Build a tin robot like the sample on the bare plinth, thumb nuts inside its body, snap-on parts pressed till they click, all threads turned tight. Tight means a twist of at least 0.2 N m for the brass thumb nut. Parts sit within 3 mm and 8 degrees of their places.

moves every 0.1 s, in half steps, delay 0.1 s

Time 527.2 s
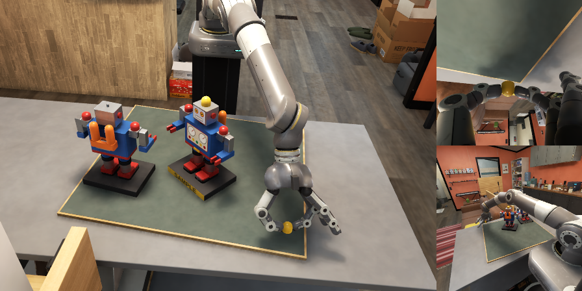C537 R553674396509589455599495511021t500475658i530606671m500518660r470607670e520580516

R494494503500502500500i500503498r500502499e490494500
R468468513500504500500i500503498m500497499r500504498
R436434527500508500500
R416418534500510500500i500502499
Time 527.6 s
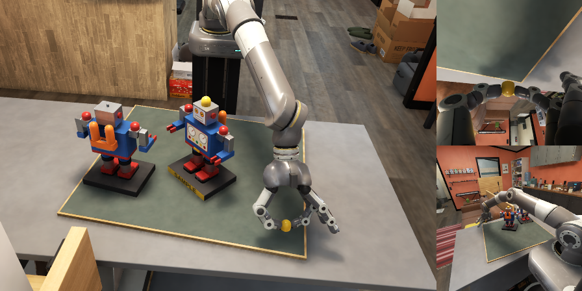C537 R550671397508589455599495509021t500475658i530607669m500519660r470608669e517575517

R415422537502510500500i500500501m500496498r500499501
R415426537502512500500t500503499i500497502m500495498r500496502
R415424537502512500500i500493504m500494498r500495503
R415422537502510502500t500504498m500494497r500494503
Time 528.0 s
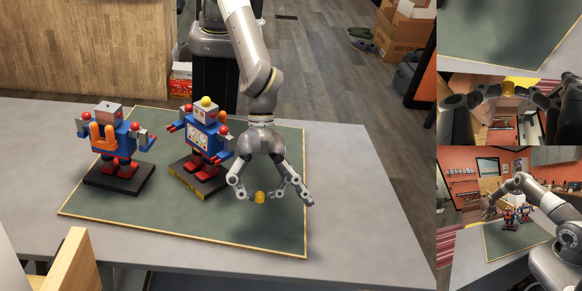C537 R532654405505589454600495501021t500475658i530608669m500519660r470608670e506554525

R415424537502510502500i500492504m500493497r500493504
R415424535502512500500i500493504r500493504
R415424537502512500500t500505498i500494503m500493497r500493503
R415424537502510500500i500496502
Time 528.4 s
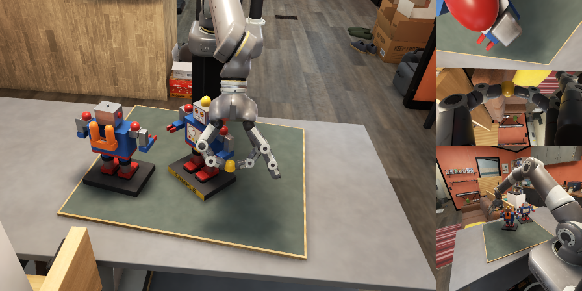C537 R513637413501589454600495493020t500475658i530599674m500518660r470600674e497539535

R416424534502510500500
R415424535502512500500
R415424537502512500500
R415426537502510500500
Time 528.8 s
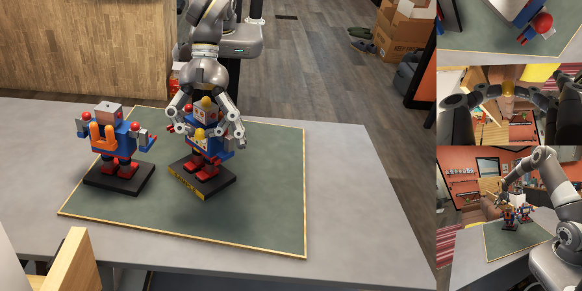C537 R495620420497589454599495485019t500475658i530596676m500518660r470595676e491529546

R415430535502510500500i500499500r500499501
R411450537502510500500
R408472542500510502500
R406498544500510500500t500504499m500494498
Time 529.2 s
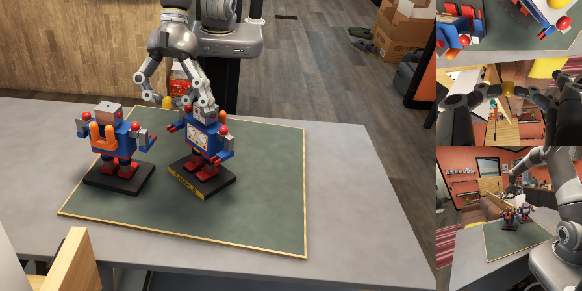C537 R475606429494589455597495477019t500475658i530595676m500518660r470595676e486522556

R402518547502510500500t500503499i500503499m500496498r500503499
R401532549502508500500t500502500i500508497m500496499r500508496
R401536549500508500500t500502499i500510495r500510495
R412534545500508500500i500509495r500509495
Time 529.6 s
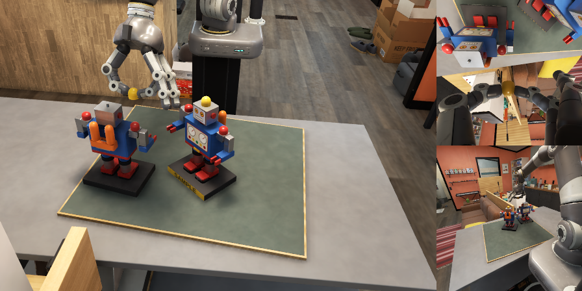C537 R454609439491589455595495471020t500475658i530598675m500518660r470598675e480520563

R429530536500506502500i500507496m500496498r500507496
R453524524500504502500
R474516514
R489508506i500502499r500502498
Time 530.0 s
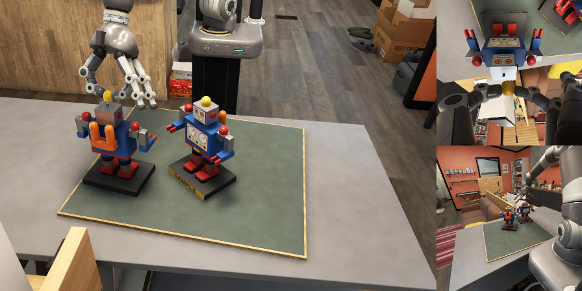C537 R438615447488589456594495466020t500475658i530608670m500518661r470607670e474520566

hold
R500500500
hold
hold
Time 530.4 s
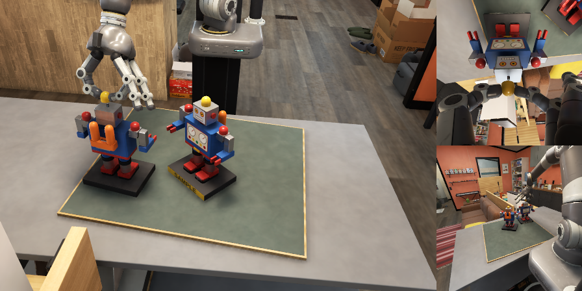C537 R437616448488589456594495466020t500475658i530610669m500518661r470609668e474520566

hold
hold
R500500500
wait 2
R500502500
R502504500
R502508500502500500500
R502508500502500502500
R500510500
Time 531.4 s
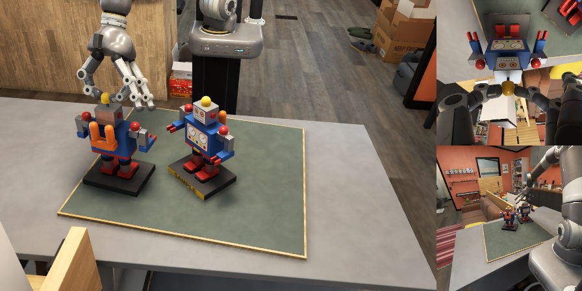C537 R437617448488589456594496466020t500475658i530610669m500518661r470609668e473521566

R500510500
R500510500
R500508500
R500506500
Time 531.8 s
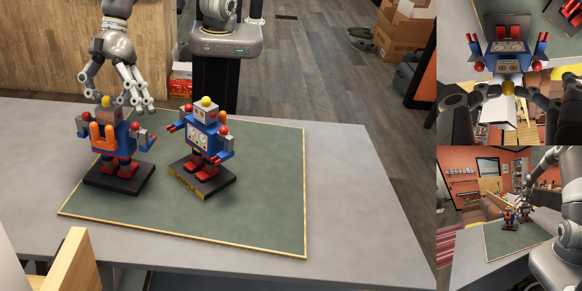C537 R437620448488589457594496466020t500475658i530610669m500518660r470609668e474521565

hold
hold
R500500500
hold
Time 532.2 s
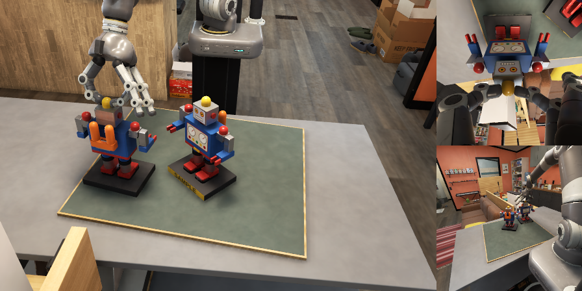C537 R437621448488589457594497466020t500475658i530610669m500518660r470609668e473521565

hold
Rt500501500m500498499
Rt500499500m500499500
Rt500498500m500501500
Rt500497500m500503500
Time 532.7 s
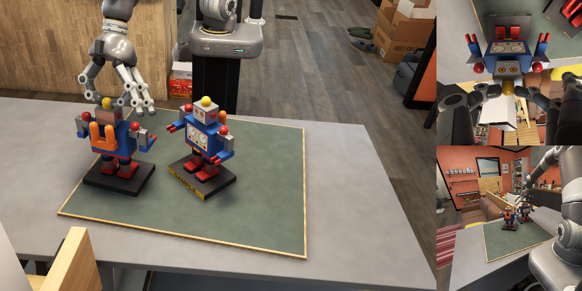C537 R437621448488589457594497466021t500474658i530610669m500519661r470609668e473521565

Rt500496500m500504500
Rm500504500
Rt500500499i500507495m500504500r500508495
Rt500501500i500511492r500510493
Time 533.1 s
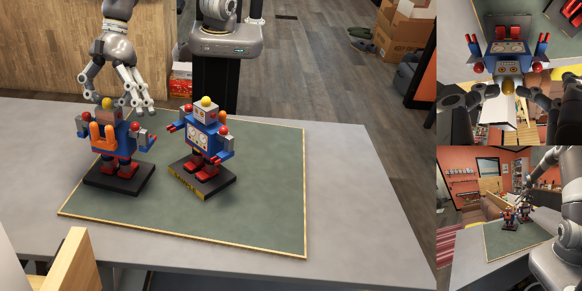C537 R437621448488589457594497466029t500471658i530610669m500523661r470609668e473521565

Rt500502500i500512491m500502499r500512491
Ri500508493r500509493
Ri500505496
Ri500503497
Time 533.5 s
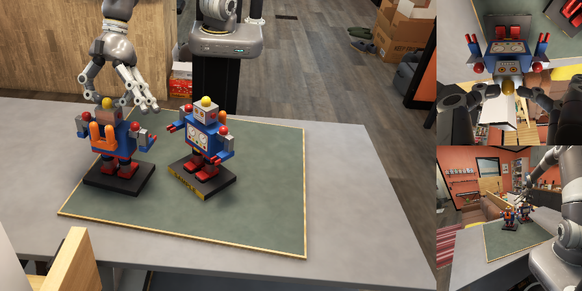C537 R437621448488589457594497466029t500472658i530621660m500525660r470622659e473521565

R500500500506500499500r500501499
R500498500513500496500i500504496
R500498500517500495500i500504496
R500500500519502495500
